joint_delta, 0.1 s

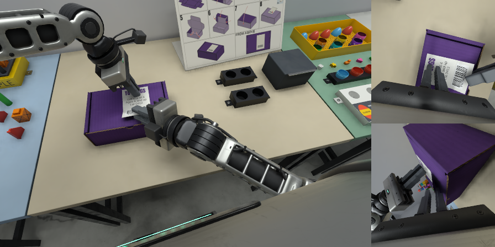R joints -1 20 -42 123 -3 -37 123, 408 14 93, 76 58 -30, -39 3 -92, 12. L joints 88 18 -103 79 99 -63 -38, 496 11 87, 1 -26 -97, -100 8 -3, 9. Torso joints 418. Base. Head -17 57. Camera 106 -20 477, 52 -16 -84, -30 -96 0

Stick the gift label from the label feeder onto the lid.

R489500500514494493498500 L496499498496499503497501 B500500500
